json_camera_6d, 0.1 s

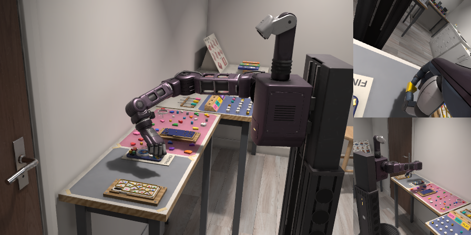R -75 150 1400, -2 94 34, 74 24 -63, 6, tips 14 25 90, 15 51 91, 6 37 60, -8 34 54, -18 33 49. Base. Camera 1500, 3 -94 -34
{"arm": {"position": [-0.075, 0.150, 1.400], "rotation": [0.671, -0.235, 0.703, 0.741, 0.240, -0.627], "gripper": 0.006, "thumb": [0.014, 0.025, 0.090], "index": [0.015, 0.051, 0.091], "middle": [0.006, 0.037, 0.060], "ring": [-0.008, 0.034, 0.054], "little": [-0.018, 0.033, 0.049]}, "base": [0.000, 0.000, 0.000]}

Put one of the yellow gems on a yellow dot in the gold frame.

{"arm": {"position": [-0.075, 0.150, 1.400], "rotation": [0.671, -0.235, 0.703, 0.741, 0.240, -0.627], "gripper": 0.005, "thumb": [0.014, 0.025, 0.090], "index": [0.015, 0.050, 0.091], "middle": [0.006, 0.037, 0.061], "ring": [-0.008, 0.034, 0.053], "little": [-0.018, 0.033, 0.049]}, "base": [0.016, 0.010, 0.109]}
